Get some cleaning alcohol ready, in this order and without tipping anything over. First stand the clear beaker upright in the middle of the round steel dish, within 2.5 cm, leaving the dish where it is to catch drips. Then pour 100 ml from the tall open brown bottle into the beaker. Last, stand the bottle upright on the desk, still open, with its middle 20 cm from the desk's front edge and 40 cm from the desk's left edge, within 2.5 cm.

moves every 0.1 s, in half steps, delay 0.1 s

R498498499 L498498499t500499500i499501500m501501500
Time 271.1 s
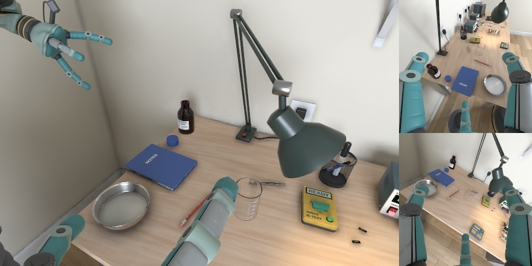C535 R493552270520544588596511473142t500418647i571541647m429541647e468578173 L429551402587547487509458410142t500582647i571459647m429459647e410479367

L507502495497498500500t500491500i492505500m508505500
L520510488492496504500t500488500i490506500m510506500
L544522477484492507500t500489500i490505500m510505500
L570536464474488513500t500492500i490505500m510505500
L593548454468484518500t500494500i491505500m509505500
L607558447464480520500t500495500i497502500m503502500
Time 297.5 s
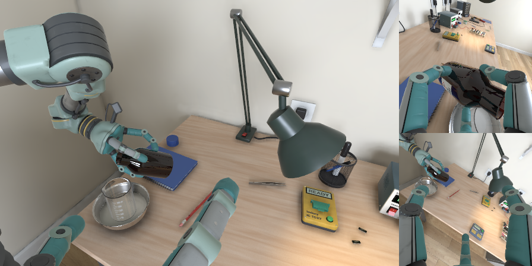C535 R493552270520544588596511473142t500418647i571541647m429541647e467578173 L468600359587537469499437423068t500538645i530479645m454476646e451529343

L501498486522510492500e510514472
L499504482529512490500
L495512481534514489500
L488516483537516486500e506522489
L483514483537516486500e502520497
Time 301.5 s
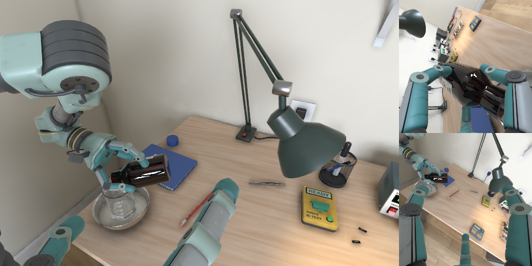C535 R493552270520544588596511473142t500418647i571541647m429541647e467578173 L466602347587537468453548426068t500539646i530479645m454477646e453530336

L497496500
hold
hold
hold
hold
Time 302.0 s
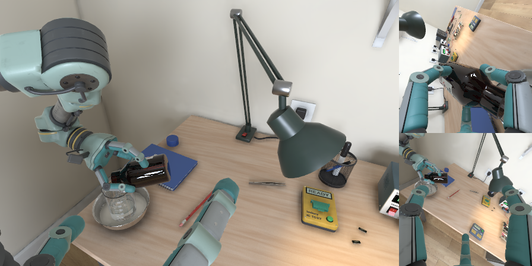C535 R493552270520544588596511473142t500418647i571541647m429541647e467578173 L466602347587537468452549427068t500539646i530479645m454477646e453530336

hold
hold
hold
Lt499484496i489503498m532519491
hold
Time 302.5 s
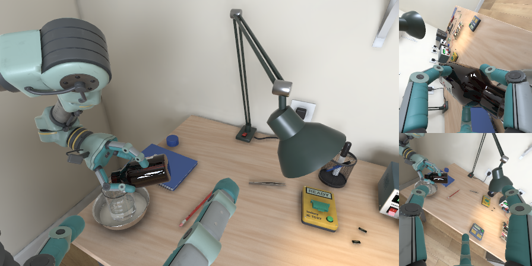C535 R493552270520544588596511473142t500418647i571541647m429541647e467578173 L466602347587537468452549427068t500539646i530479645m454477646e453530336

hold
L497496500497498500500t499484496m533521490
L498498506489494504500
L500500510478490508500
L500502516467486512500t499484496i488502497m531520490
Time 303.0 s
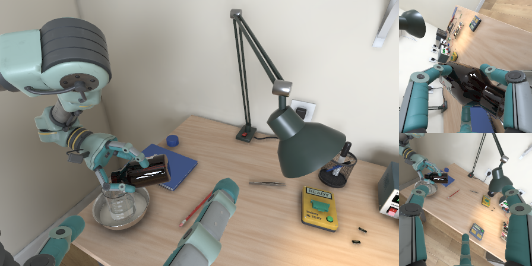C535 R493552270520544588596511473142t500418647i571541647m429541647e467578173 L466602347587537468453547425068t500539646i530480646m455476646e453529337

L499502517460484514500
L498500519456480516500
L495500516455480515500
L493498515455480515500
L493496515455480515500
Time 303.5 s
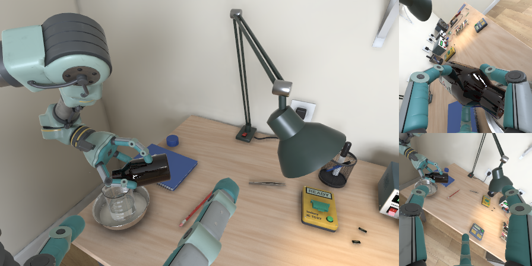C535 R493552270520544588596511473142t500418647i571541647m429541647e467578173 L466603350587538469459521411068t500539646i530480646m455476646e452528340

L494496513455480515500
L497498513456482516500
L497500513460484514500
L497500510470488512500
L497500507481492508500t499484496i488501497m530521491
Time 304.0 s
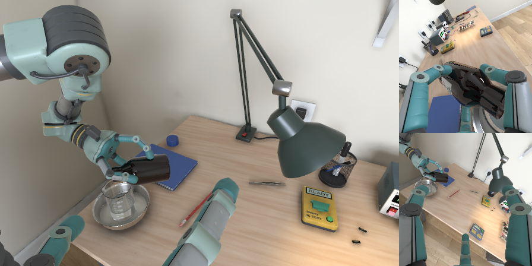C535 R493552270520544588596511473142t500418647i571541647m429541647e467578173 L466603353587537468469491405068t500539646i530480646m455476646e450526346

hold
L499498502496498502500
hold
hold
hold
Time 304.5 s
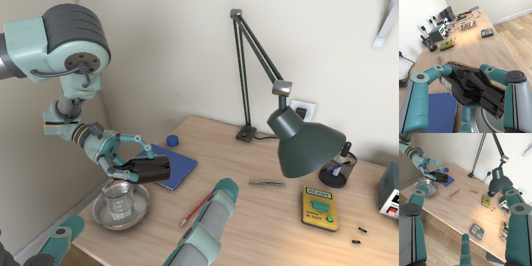C535 R493552270520544588596511473142t500418647i571541647m429541647e467578173 L466603353587538468472484405068t500539646i530479646m455476646e449526347

hold
hold
hold
hold
hold
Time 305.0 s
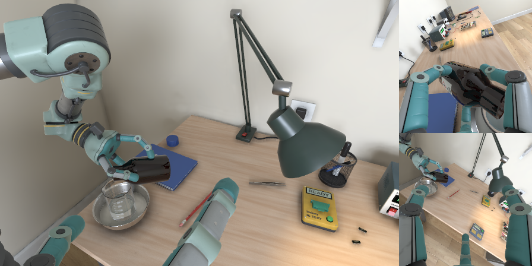C535 R493552270520544588596511473142t500418647i571541647m429541647e467578173 L466603353587538468472484405068t500539646i530479646m455476646e449526347

hold
hold
hold
hold
hold
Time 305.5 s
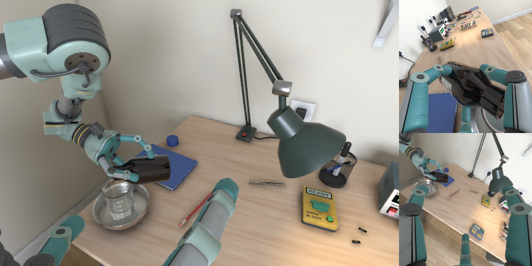C535 R493552270520544588596511473142t500418647i571541647m429541647e467578173 L466603353587538468472484405068t500539646i530479646m455476646e449526347

hold
hold
hold
hold
hold
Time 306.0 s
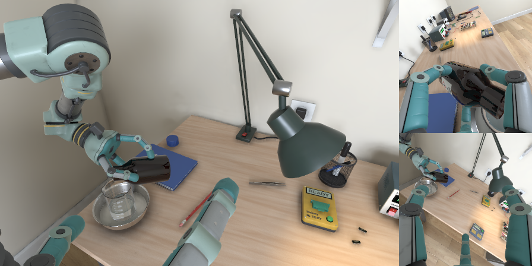C535 R493552270520544588596511473142t500418647i571541647m429541647e467578173 L466603353587538468472484405068t500539646i530479646m455476646e449526347

hold
hold
hold
hold
hold
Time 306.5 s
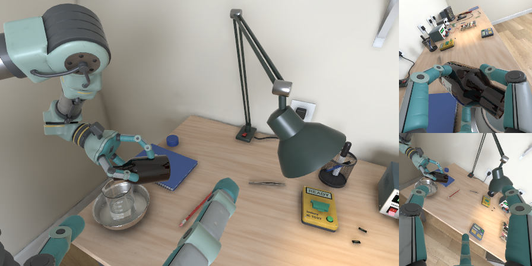C535 R493552270520544588596511473142t500418647i571541647m429541647e467578173 L466603353587538468472484405068t500539646i530479646m455476646e449526347

hold
hold
hold
hold
hold
